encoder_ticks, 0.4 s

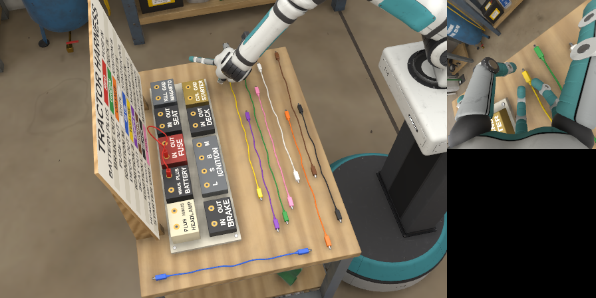R joints 14 46 101 -71 47 -46, 578 -307 50, 0 -71 -71, 1 71 -71, 40, tips 0 -28 147, 113 -37 129, 16 23 147, -17 23 147, -113 -37 129. Torso joints 745. Base. Camera 731 747 1171, -6 -55 -84, -98 18 -5
2208,2575,3198,1242,2579,1528,40,0,-28,147,113,-37,129,16,23,147,-17,23,147,-113,-37,129,745,0,0,2048

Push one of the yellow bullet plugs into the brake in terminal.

2219,2600,3186,1217,2566,1541,40,0,-28,147,113,-37,129,16,23,147,-17,22,147,-113,-37,129,745,0,0,2048
